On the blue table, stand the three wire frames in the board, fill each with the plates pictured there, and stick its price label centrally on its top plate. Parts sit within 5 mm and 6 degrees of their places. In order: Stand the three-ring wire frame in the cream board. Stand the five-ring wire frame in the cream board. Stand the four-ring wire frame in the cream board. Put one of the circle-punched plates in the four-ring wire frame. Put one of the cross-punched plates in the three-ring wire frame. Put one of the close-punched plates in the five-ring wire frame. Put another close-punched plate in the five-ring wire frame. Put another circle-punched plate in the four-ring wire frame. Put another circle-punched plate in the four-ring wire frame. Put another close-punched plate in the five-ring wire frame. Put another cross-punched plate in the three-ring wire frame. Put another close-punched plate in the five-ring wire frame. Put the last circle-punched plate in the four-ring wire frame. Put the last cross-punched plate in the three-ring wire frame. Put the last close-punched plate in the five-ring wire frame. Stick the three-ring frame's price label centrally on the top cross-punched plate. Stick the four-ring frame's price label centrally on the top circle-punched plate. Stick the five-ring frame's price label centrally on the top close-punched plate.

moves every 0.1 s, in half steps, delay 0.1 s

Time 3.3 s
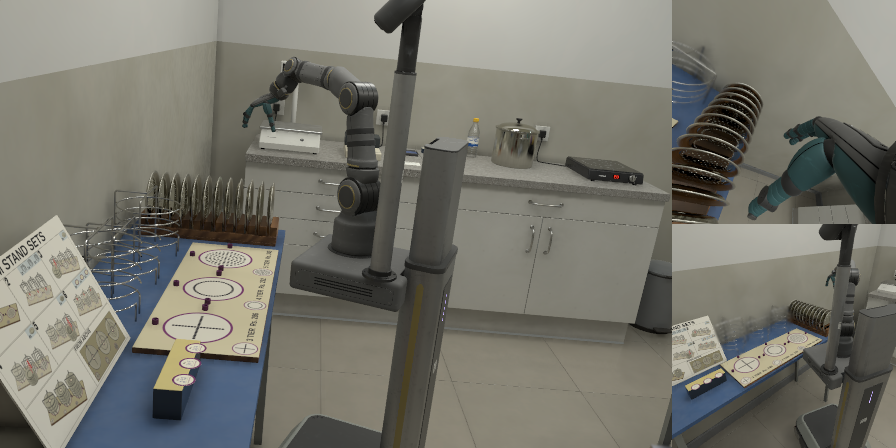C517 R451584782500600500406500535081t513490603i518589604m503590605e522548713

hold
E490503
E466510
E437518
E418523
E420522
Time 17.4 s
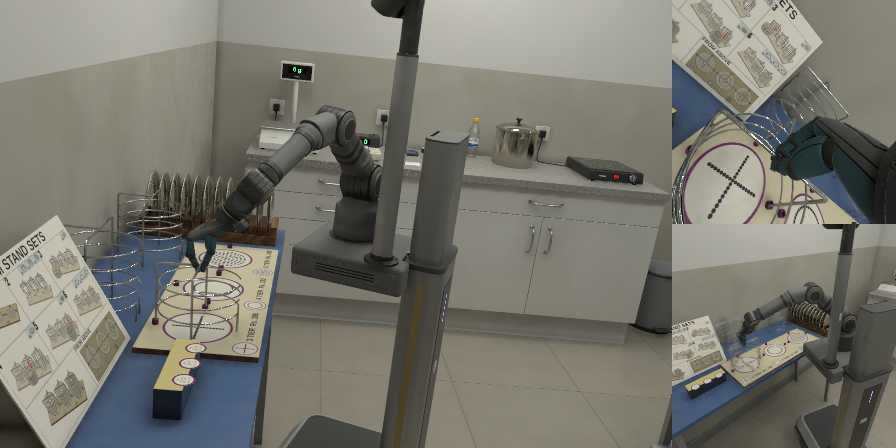C517 R441634595500600500400500510000t513535604i518543605m504543605e507559658

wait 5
R497498504
hold
hold
R499500503t501503499i500498499m500499500
Rt500501500i500501500m500501500
R499502503t500499500
Rt500498500i500502500m500502500
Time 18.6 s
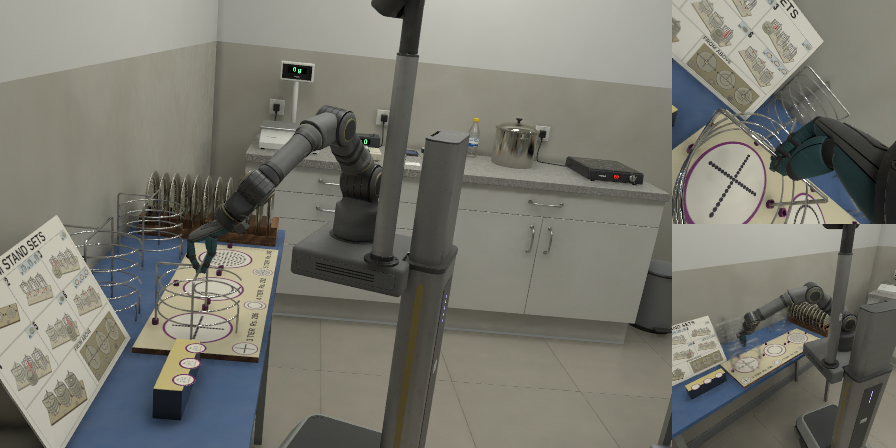C517 R441634595500600500400500510000t513535605i518544605m504543605e507560658

Rt500498500i500502500m500503500
Rt501497500i500504500m500504500
Rt500493500i500510500m500509500
Ri500511500m500509500
Ri499510500m500508500
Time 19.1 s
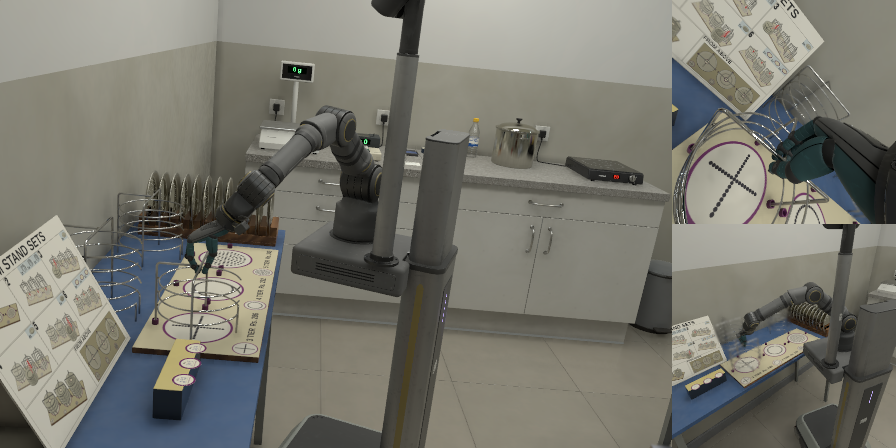C517 R441634595500600500400500510004t513531605i518547605m504548605e507560657

R499498503m500505501
Ri499503501
hold
hold
Ri500499501m500499500
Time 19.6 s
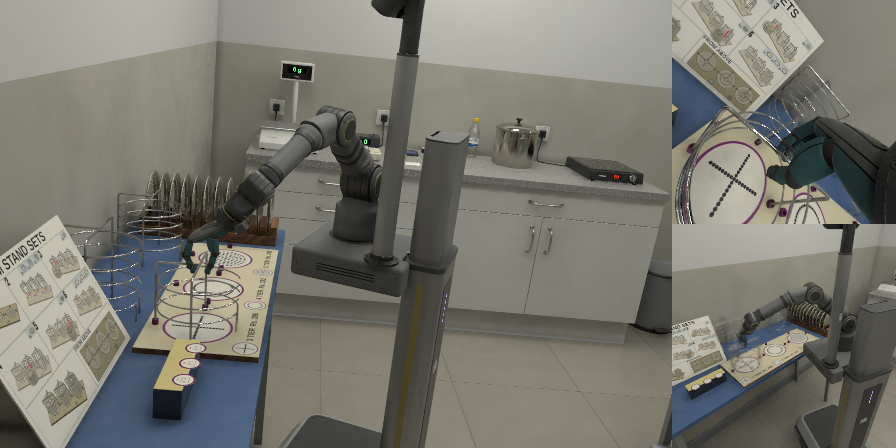C517 R441634595500600500400500510017t513526605i518556605m504556606e507560657

R499496503
R499492503i500498500m500499500
R499484503m500499500
R499474503i499498499m500498500
R499460503i499498500
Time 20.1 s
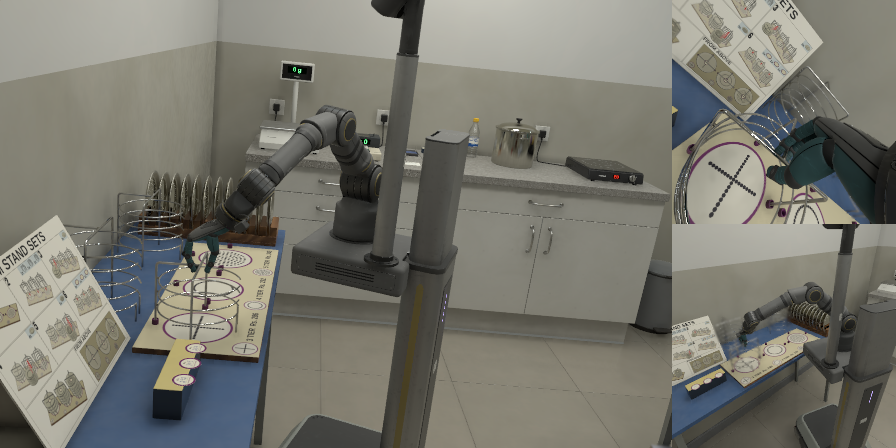C517 R441633595500600500400500510016t513526605i518554606m503554606e507559658

R499446503i500498500
R490438512m500498499
R473440530501504497500
R450452551503506496500m500499500
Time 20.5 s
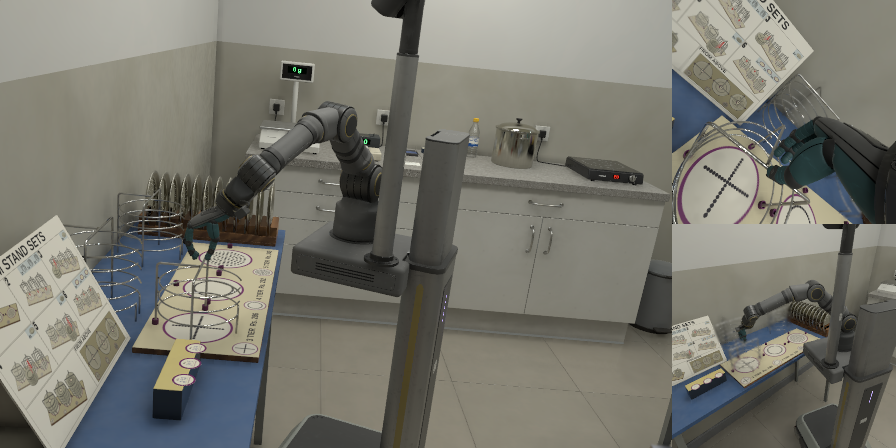C517 R441625595500600500400500510014t513526605i518552606m503553605e507557659

R431460572505510493500m500501500
R415470589505512493500m500501500
R406474605506514490500
R399480618504514491500
